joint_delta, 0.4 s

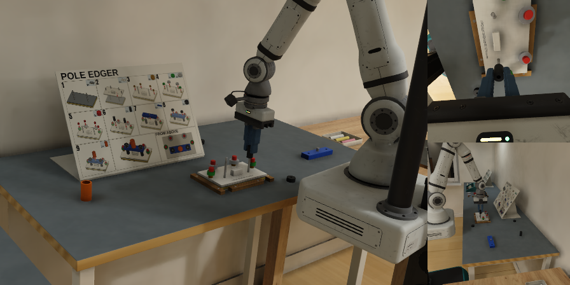R joints -18 17 137 0 27 114, 392 110 95, 0 0 -100, 100 -10 0, 16. Torso joints 510. Base. Camera -563 1262 614, 65 -68 -33, -70 -71 8

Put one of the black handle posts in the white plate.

R500514503500483500484 B500500500
